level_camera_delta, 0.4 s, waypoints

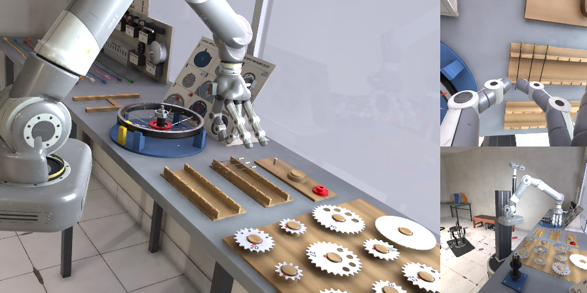R 88 457 1217, 9 99 -8, 63 -12 -77, 6, tips 0 -16 176, 30 119 162, 0 14 179, -30 124 157. Base. Camera 552, 6 38 92, 99 -15 0

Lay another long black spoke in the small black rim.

R522557493499506502501t500499500i500506495m500500500r500500500 B500500500
